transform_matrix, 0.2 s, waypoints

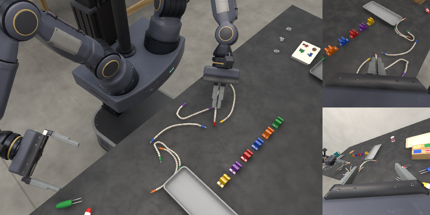R 270 -537 131, 89 37 -27, 27 -90 -35, 110. L 464 -82 65, 33 -61 -72, -88 -48 0, 4. Camera 640 -595 793, -35 44 -82, 79 61 -1
right matrix: 0.373 0.269 0.888 0.270 -0.234 -0.899 0.370 -0.537 0.898 -0.346 -0.272 0.131; gripper: 0.110
left matrix: 0.342 -0.879 0.333 0.464 -0.634 -0.477 -0.609 -0.082 0.694 -0.003 -0.720 0.065; gripper: 0.004

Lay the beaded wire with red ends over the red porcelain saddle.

right matrix: 0.372 0.269 0.888 0.270 -0.233 -0.899 0.370 -0.536 0.898 -0.345 -0.272 0.131
left matrix: 0.367 -0.856 0.363 0.463 -0.613 -0.516 -0.598 -0.077 0.699 -0.003 -0.715 0.109; gripper: 0.000
